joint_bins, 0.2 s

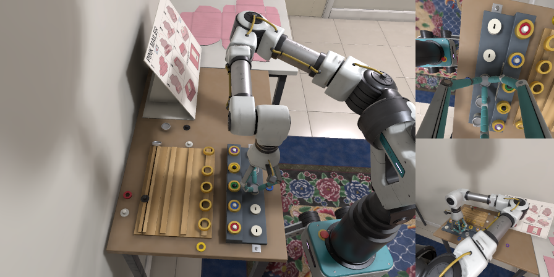R joints 117 42 -93 123 -80 89 -68, 424 -81 41, 0 0 -100, 86 -52 0, 18, tips 0 -14 199, 14 8 199, -14 8 199. Torso joints 163. Camera 651 394 907, -10 -61 -79, -99 14 2

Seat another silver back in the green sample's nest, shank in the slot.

124 128 131 128 127 130 58 7 128 132 127 123 125 126 134 125 126 129
